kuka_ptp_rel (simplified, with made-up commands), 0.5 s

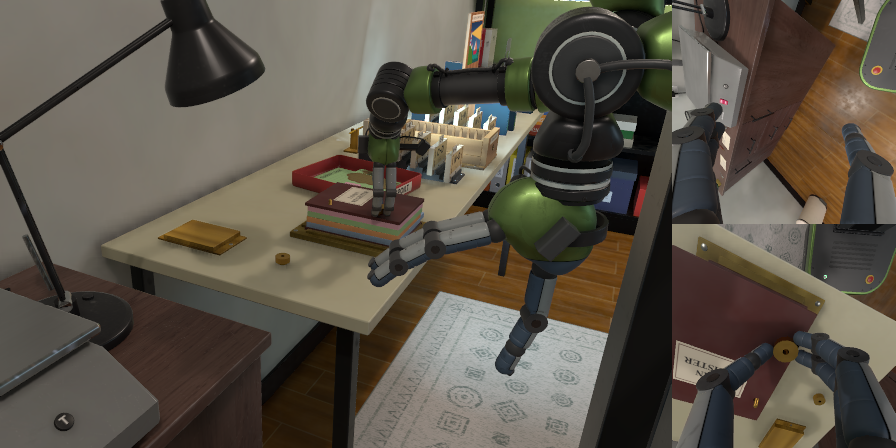R joints 26 -22 102 -36 -62 -112, 290 -369 892, -1 1 -100, -14 99 1, 22, tips 0 -20 146, 12 19 147, -12 19 146. L joints -14 -49 136 1 -91 14, 232 219 1014, 59 -1 -81, -81 0 -59, 126, tips 0 75 145, 12 -74 147, -12 -74 147. Torso joints 826. Base. Camera 306 674 1286, 6 -92 -39, -100 -8 3

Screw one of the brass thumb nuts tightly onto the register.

R: PTP_REL {A1 2.32, A2 -0.86, A3 0.63, A4 5.66, A5 5.69, A6 -11.96}
R: GRIP(2.2)
R: SET_thumb({thumb_x 0.0, thumb_y 11.4, thumb_z -4.0})
R: SET_index({index_x 0.0, index_y -8.4, index_z -3.2})
R: SET_middle({middle_x 0.0, middle_y -7.6, middle_z -2.9})
L: PTP_REL {A1 -0.05, A2 -0.02, A3 0.01, A4 0.00, A5 0.02, A6 0.05}
